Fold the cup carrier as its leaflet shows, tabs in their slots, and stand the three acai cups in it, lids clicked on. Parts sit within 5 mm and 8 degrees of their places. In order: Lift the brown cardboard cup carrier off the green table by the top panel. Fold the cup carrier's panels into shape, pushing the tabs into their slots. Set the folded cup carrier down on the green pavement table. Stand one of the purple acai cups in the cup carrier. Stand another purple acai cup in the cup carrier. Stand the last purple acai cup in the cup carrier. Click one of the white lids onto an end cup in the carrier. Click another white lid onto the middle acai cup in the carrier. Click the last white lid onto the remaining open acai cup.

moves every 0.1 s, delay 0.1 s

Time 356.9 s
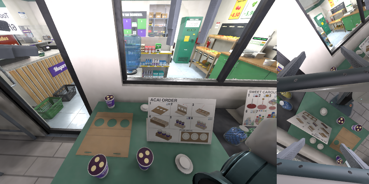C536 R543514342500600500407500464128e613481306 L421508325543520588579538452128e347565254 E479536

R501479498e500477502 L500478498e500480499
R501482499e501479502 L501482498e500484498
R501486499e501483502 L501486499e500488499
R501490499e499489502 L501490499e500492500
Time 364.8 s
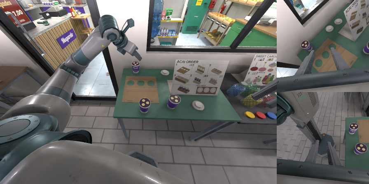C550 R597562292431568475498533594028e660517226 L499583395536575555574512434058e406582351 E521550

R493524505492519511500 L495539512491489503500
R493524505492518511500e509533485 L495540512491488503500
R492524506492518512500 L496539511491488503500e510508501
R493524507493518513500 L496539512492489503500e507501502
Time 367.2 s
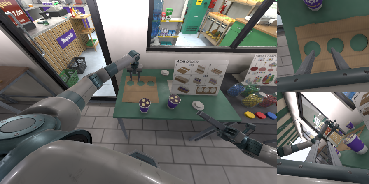C550 R586617311422481559520582554028e665572214 L493656417500599512600500497058e431600351 E521550

hold
hold
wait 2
R498499499 L498498499
R497498498
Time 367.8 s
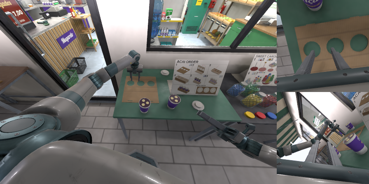C550 R586617311422481560520582553028e665572214 L493656417500599512600500497058e431600351 E521550

hold
R498498499
L499499499
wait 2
L500508500496499500500
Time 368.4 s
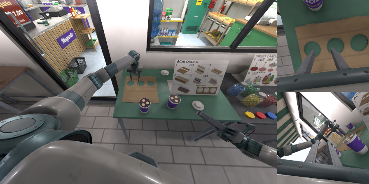C550 R585617311422481560520582553028e665572214 L493656417500599512600500497058e430600351 E521550

L501517500492499500500
L502521501490500500500
L501520501491500500500
L501517500
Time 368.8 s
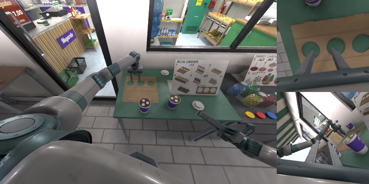C550 R585617311422481560520582553028e665572214 L494662417500600503600500497058e435600352 E521550

L500515499
L499514499
L498513499
L499509500
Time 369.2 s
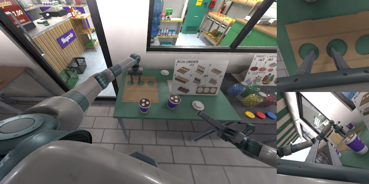C550 R585617311422481560520582553028e665572214 L494668417500600500600500498058e439601352 E521550

hold
L499503500500500500466
hold
hold
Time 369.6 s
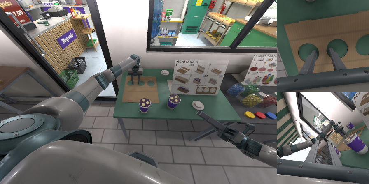C550 R585617311422481560520582554028e665572215 L494668418500600500600500498032e439601353 E521550

hold
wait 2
L499486499500500500490
L499469499
L499450500502501499500e492485507
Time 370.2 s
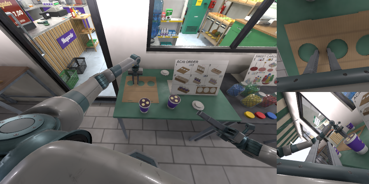C550 R585617311422481560520582553028e665572215 L494668417500600500600500497030e439601352 E521550

L498442500504502499500e490484507
L499437500507504499500
L499435501508504500500
L500434502508505499500e489470510
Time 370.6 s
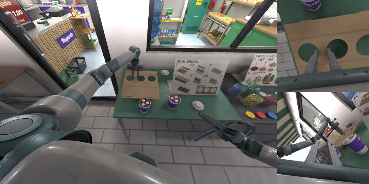C550 R585616310422481560520582553028e665572214 L494648418501600505600500495030e434595354 E521550

L499434502508505499500e486459513
L501433501508505499500e483453512
L503434498509505499500e483450511
L509435492509505498500e488457508
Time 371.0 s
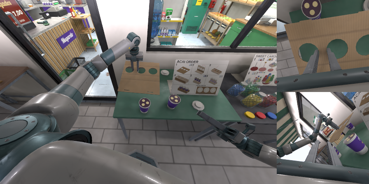C550 R585617311422481560520582553028e665572214 L494625419502599516599500489030e428582358 E521550

L515439486510506498500e491460506
L523446477510506498500e497466505
L531454470510506498500e502466505
L538466463510506497500e510474505
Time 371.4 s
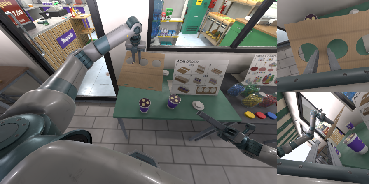C550 R585617311422481560520582554028e665572214 L500603415505596529598500482030e424567361 E521550

L542475458509506497500e517482505
L544483456508505497500e521484505
L545487455508505497500e525487505
L545489454508505497500e529487505
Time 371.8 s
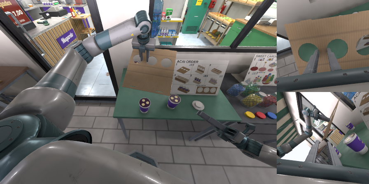C550 R585617311422481560520582553028e665572214 L515592401510591540597500475030e428559362 E521550

L546490454509506497500e532481505
L544490456509506497500e534483504
L541490459508506496500e534485502
L532493466505504497500e530487501
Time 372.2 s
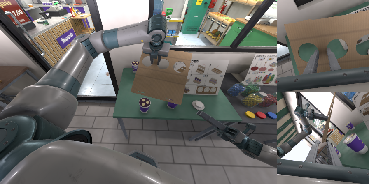C550 R585616311422481560520582553028e665571214 L532588385516585550595500469030e439552364 E521550

L523494474e525482499
L512496485e516485499
hold
L500497498
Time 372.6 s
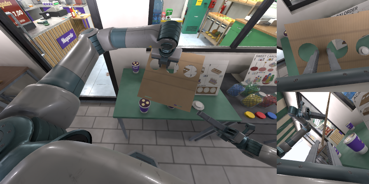C550 R585617311422481560520582553028e665572214 L542587375520582553594500466030e449546364 E521550

hold
hold
R488496510
R477492521499499500500
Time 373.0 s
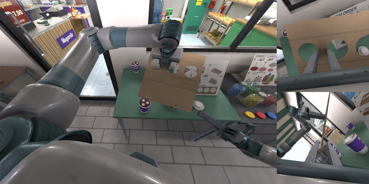C550 R585617311422481560520582553028e665572214 L542587374520582553594499466030e449546364 E521550

R464489530e497509532
R458488533e495511537 L498500500
R456488532e494511538
R459488529e492513536
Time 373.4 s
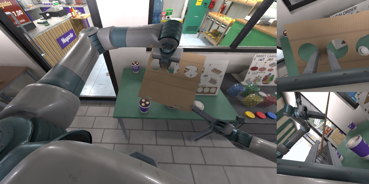C550 R575614320421481559520582553028e664575224 L542587374520582553594499466030e449546364 E521550

R467491523e493511529
R475493516
R486496509
hold
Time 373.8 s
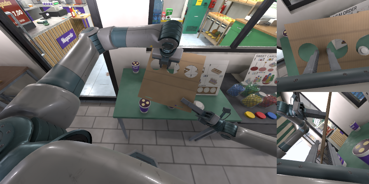C550 R562610329421481559520582553028e661578234 L542587374520582553594499466030e449546364 E521550

R498499500
hold
R498499499500500500472
hold
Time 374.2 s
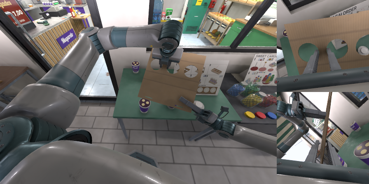C550 R561610330422481559520583553028e661579235 L542587374520582553594499466030e449546364 E521550

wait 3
R499499499501500500500
hold
hold
L499499500500500500528
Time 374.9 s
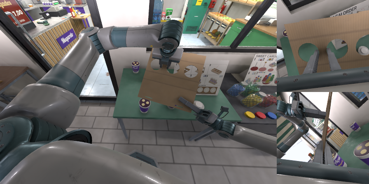C550 R561610330422481559520582553002e661579235 L542587374520582553594500466030e449546364 E521550

hold
L498499499
hold
L498497497
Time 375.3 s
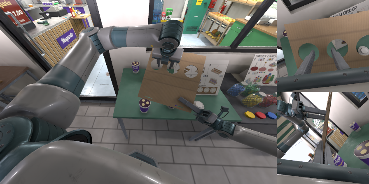C550 R561610330422481559520582553002e661579235 L542587374520583553594500466058e449546364 E521550

L496488491496500497500
L494478483492500495500
L489475481486500492500
L485479483483501490500
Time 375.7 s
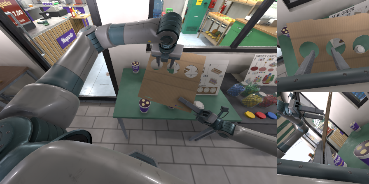C550 R561610330422481559520582553002e661579235 L541582371523585548594494466058e448545364 E521550

L473487490481501489500
L461492497480501489500
L452497501479500489500
R498499500501500500500 L449498503479500488500
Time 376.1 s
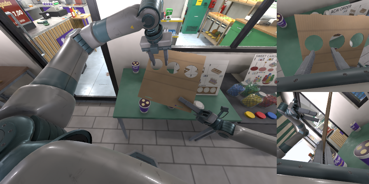C550 R561610330422481559520582553002e661579235 L531578368535590527591474469058e433548363 E521550

R499501501505500498500 L448499503480500488500
R500503502511500496500 L448498504480501489500
R501506504516500494500 L449498503480501489500
R502507506519500493500 L452497502480500489500
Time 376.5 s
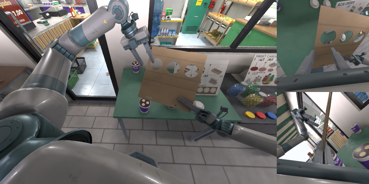C550 R561611331421478557522577560002e661580236 L513577369548588504586454478058e408556357 E521550

R502507506520500493500e492512517 L456497496480500489500
R503506506521500492500e492511517 L462496491480500489500
R503506506521501492500e492510517 L473496487480501489500
R503506507521501492500 L483496485480501489470
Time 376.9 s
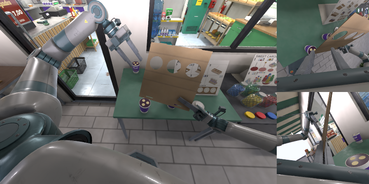C550 R562614333418472551529557577002e658585241 L498576368560578483578438492058e391562347 E521550

R503505507521500493500 L490496485480501489500
R503504508521500492500 L493495485480500489500
R502503507521500492500 L495495484480500489500
R502502507520501492500 L496495483480500489500
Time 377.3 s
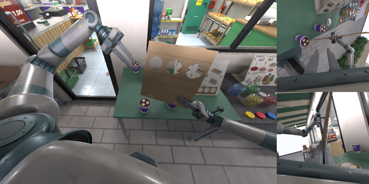C550 R563616336415468543533531589002e655589246 L494575363570562465568428508028e384567342 E521550

R502501507520501493500 L497494482480501488500
R503500507521500493500e491505517 L498494481480501488500e491514490
R503500507521500492500e491503519 L499493480480501488500
R503499507521500492500 L499494480479500489500
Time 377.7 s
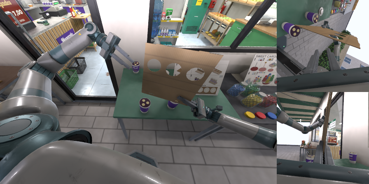C550 R564617339412466534535504594002e653591251 L493573356577541452557422526028e380573337 E521550

R503498506520500492500 L500494479480500489500
R503497506521500493500 L500493479480500489500
R503497506521501493500 L500493479480501488500
R502496506521501493500e493500515 L500493480480501488500
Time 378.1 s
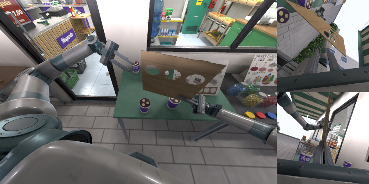C550 R566616342409467525534476591002e650592256 L493571349582516444547424546028e376578332 E521550

R502496505520501492500e494499515 L500493481480501488500
R501495504519500493500e494501511 L499493481480501489500
R501494503516500494500e494507506 L499493482480500489500
R501495502512500495500e495509502 L499494483482500490500
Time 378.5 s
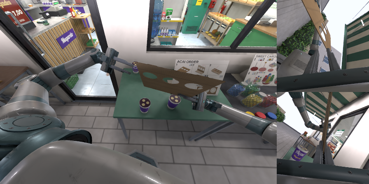C550 R566615344406470518531451582002e648592260 L493569343582490443537432564028e373584327 E521550

R501497500508500497500e496508500 L499494485484500491500
L500496488488501493500
L500497492493501495500
hold
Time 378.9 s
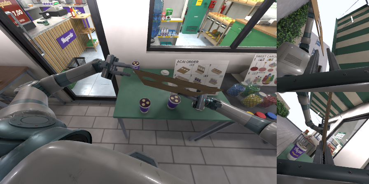C550 R566615345405472515529443577002e647594260 L492568339579471446530442576028e372590322 E521550

L500499498499500499500
R500498499
hold
hold
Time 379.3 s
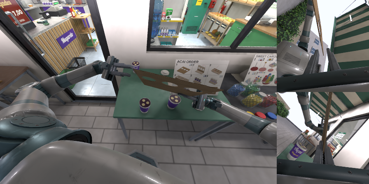C550 R566614345405472515529443577002e647595260 L492568338579469447529443577028e372591322 E521550

hold
R501499499 L501499498
R502499498 L501499497
hold
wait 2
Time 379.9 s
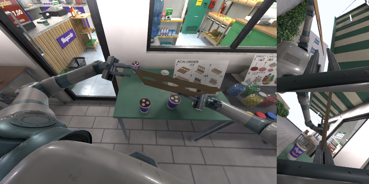C550 R567614345405472515529443577002e647594260 L493568338579469447529443577028e372591322 E521550

hold
L512494491
L524490483
L533486476
L535486474
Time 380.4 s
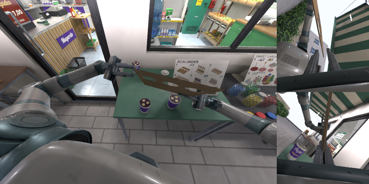C550 R567614345405472515529443577002e647594260 L498565334579469447529443577028e373592323 E521550

L530487477
L523490482
L513494490
hold
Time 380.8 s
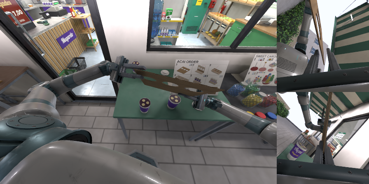C550 R567614345405472515529443577002e647594260 L508561327579469447529443576028e378595327 E521550

hold
hold
L500500498500500500472
hold
hold
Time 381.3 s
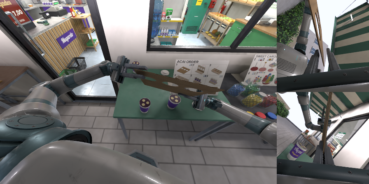C550 R567614345405472515529443577002e647594260 L509561327579469447529443577013e379595327 E521550

L500499499
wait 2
R499501496495500502500 L498503495505500499500
R498502494489500504500 L496506490509500497500
R497503491484500506500 L495510486514500495500
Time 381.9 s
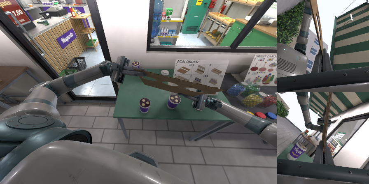C550 R567614344405472516530444577002e647595259 L509561327579469447529442576002e379596327 E521550

R496503490481500507500 L495512485516500494500
R496503489479500508500e505502488 L495514485517500494500
R495503489479500509500e505501488 L495516486518500494500
R495501489478500509500 L495517486518500494500
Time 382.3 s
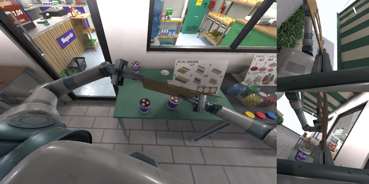C550 R566616341408469522533464587002e649596255 L507565322577474442524427564002e379597326 E521550

R495500489478500509500 L496517487519500494500
R495499489478501509500 L497518488519500494500
R495499488479501509500 L497518490519500494500
R494498488479500509500 L498519491519500494500
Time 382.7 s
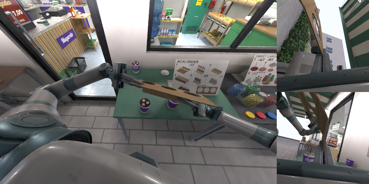C550 R564617338411467531535492593002e652595249 L505571318575481436517413546002e379599325 E521550

R494497488479500509500e506495487 L498519492519499494500
R494496488479499509500 L499519494520499493500
R494495488480499509500 L500519495520499493500
R494495487480499509500 L500519496520498493500
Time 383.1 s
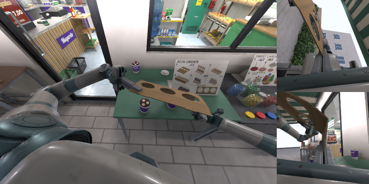C550 R563617334415467541536521591002e654594243 L504578315573489432510404526002e379601324 E521550

R493494487480499508500 L501518497520498493500
R493493487480498508500 L501518499521498492500
R493492488481498508500e507489491 L502518500522498492500
R493492488481498508500e507487492 L502518501522497492500
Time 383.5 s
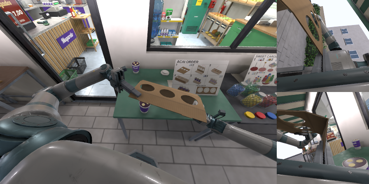C550 R562616331419470550533548582002e657592236 L503585313571499430501400503002e380602324 E521550

R492491489481497508500 L503517503522497491500
R492490489481497508500 L503517504522497491500
R492489489481497508500 L504516504522496491500
R493489489481497508500 L505515505522496491500
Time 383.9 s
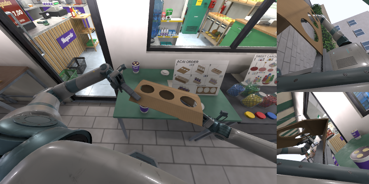C550 R561613328422476558527570566002e660587231 L503591313571509430491403478002e380603323 E521550

R493488490482496508500 L505514506522496491500
R493489491482497507500 L505512507522496491500
R493489492482497507500 L505509509522497491500
R494489493482497507500e505483498 L506503510522497490500
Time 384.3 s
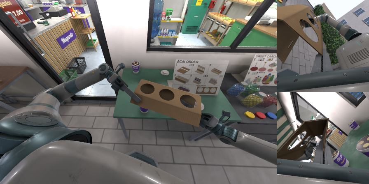C550 R560610325424483563519587546002e662583226 L504597315573519435481413454002e380604322 E521550

R496489494482498507500e504483499 L506498511522498490500
R497490495483498507500 L506494512522498490500
R497491496483499506500 L506492512522499490500
R497491497483499506500 L506490513523498490500
